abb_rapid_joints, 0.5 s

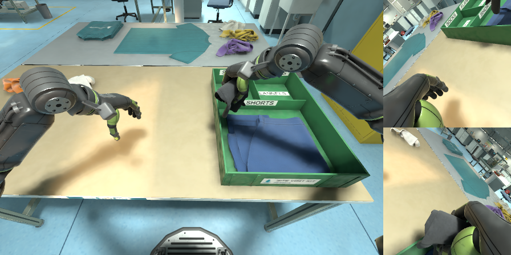R joints 78 46 -61 113 68 -77 32, 499 -124 1010, 6 4 -100, 86 51 7, 18, tips 15 29 124, 21 62 125, 4 62 125, -13 57 122, -27 58 109. L joints 45 51 -29 130 61 -93 30, 420 198 959, 0 0 -100, -91 41 1, 80, tips 15 1 124, 20 -94 125, 4 -94 125, -13 -95 122, -27 -95 107. Torso joints 369. Base. Head 0 50. Camera 97 0 1334, 64 0 -77, 0 -100 0
T_ROB_R: MoveAbsJ [78.2,46.0,-61.3,112.7,67.8,-76.7,32.5], vmax, fine, tool0;
T_ROB_R: g_MoveTo 18.1;
T_ROB_R: Set_thumb [14.9,28.8,124.4];
T_ROB_R: Set_index [21.2,62.1,125.1];
T_ROB_R: Set_middle [3.9,61.6,124.7];
T_ROB_R: Set_ring [-13.1,56.7,122.2];
T_ROB_R: Set_little [-27.4,58.2,109.1];
T_ROB_L: MoveAbsJ [45.2,51.0,-28.7,129.9,60.9,-93.3,30.3], vmax, fine, tool0;
T_ROB_L: g_MoveTo 80.0;
T_ROB_L: Set_thumb [14.6,0.8,124.4];
T_ROB_L: Set_index [20.5,-94.3,125.1];
T_ROB_L: Set_middle [3.9,-94.1,124.9];
T_ROB_L: Set_ring [-12.7,-94.7,122.0];
T_ROB_L: Set_little [-27.2,-94.9,107.1];
Set_torso [369.2];
Set_base [0.0,0.0,0.0];
Set_head [0.1,50.0];

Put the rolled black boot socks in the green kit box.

T_ROB_R: MoveAbsJ [78.3,46.2,-61.2,113.1,67.8,-76.8,32.7], vmax, fine, tool0;
T_ROB_R: g_MoveTo 15.4;
T_ROB_R: Set_thumb [14.9,30.5,124.1];
T_ROB_R: Set_index [21.2,61.1,124.9];
T_ROB_R: Set_middle [3.9,61.3,124.6];
T_ROB_R: Set_ring [-13.0,55.9,122.0];
T_ROB_R: Set_little [-27.1,58.9,109.1];
T_ROB_L: MoveAbsJ [45.1,51.1,-28.6,130.3,61.0,-93.4,30.5], vmax, fine, tool0;
T_ROB_L: g_MoveTo 79.8;
T_ROB_L: Set_thumb [14.7,0.2,124.4];
T_ROB_L: Set_index [20.4,-94.1,125.1];
T_ROB_L: Set_middle [3.9,-94.0,124.9];
T_ROB_L: Set_ring [-12.7,-94.8,122.0];
T_ROB_L: Set_little [-27.3,-95.7,106.7];
Set_base [70.4,3.8,-1.2];
Set_head [0.0,50.0];
